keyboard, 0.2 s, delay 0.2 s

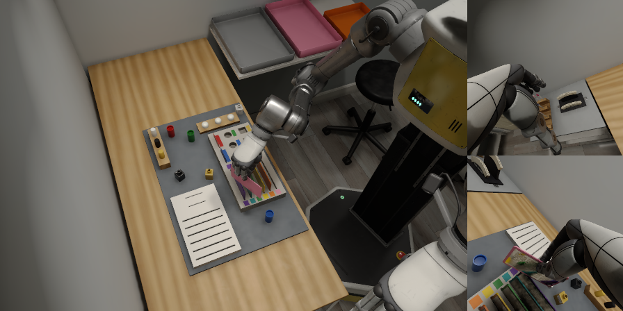R 44 989 603, -6 100 -8, -71 -10 -70, 0, tips 17 43 134, 18 56 136, 7 47 71, -11 45 62. L 236 599 140, 0 100 0, 81 0 59, 104, tips 9 10 133, 25 -112 135, 7 -113 135, -11 -113 131. Base. Camera 1156, 0 82 57, 100 0 0

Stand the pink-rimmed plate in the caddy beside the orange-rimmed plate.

R> d27 w27 e7 middle 0 1 -1 ring 0 1 -1
